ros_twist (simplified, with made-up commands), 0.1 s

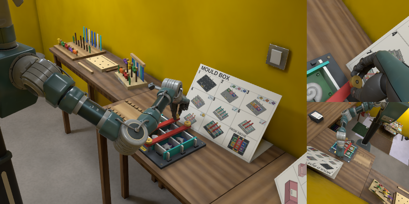R 590 -359 74, 0 0 -100, 99 17 1, 20, tips 11 29 124, 26 61 125, 6 66 125, -10 43 56, -22 42 51. Base. Camera -449 -973 833, 70 50 -50, 59 -81 2

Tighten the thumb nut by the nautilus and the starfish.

twist: {linear: {x: 0.000, y: 0.000, z: 0.000}, angular: {x: 0.00, y: 0.00, z: 0.00}}
gripper: {position: 0.021}
thumb: {thumb_x: 0.006, thumb_y: -0.017, thumb_z: 0.002}
index: {index_x: 0.003, index_y: 0.010, index_z: 0.001}
middle: {middle_x: 0.000, middle_y: 0.000, middle_z: 0.000}
ring: {ring_x: 0.000, ring_y: 0.000, ring_z: 0.000}
little: {little_x: 0.000, little_y: 0.000, little_z: 0.000}
cmd_vel: {linear: {x: 0.000, y: 0.000}, angular: {z: 0.00}}
